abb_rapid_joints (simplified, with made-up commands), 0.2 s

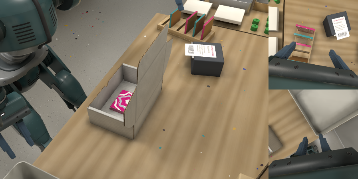R joints 114 81 -95 128 -92 94 -119, 381 -343 142, 29 -8 -95, -26 -97 0, 36. L joints 111 83 -92 97 91 -82 9, 477 469 176, 44 -5 -90, -11 -99 0, 109. Torso joints 294. Base. Camera 777 -486 660, -35 61 -71, 87 50 0
T_ROB_R: MoveAbsJ [113.6,81.3,-95.3,128.5,-91.6,93.6,-118.9], v10, fine, tool0;
T_ROB_R: g_MoveTo 36.0;
T_ROB_L: MoveAbsJ [110.7,82.8,-92.2,97.1,91.2,-81.9,8.7], v10, fine, tool0;
T_ROB_L: g_MoveTo 108.8;
Set_torso [294.5];
Set_base [0.0,0.0,0.0];

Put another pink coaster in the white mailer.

T_ROB_L: MoveAbsJ [107.7,83.8,-92.1,90.2,91.9,-77.7,-0.7], v300, fine, tool0;
Set_base [0.0,-0.1,0.0];
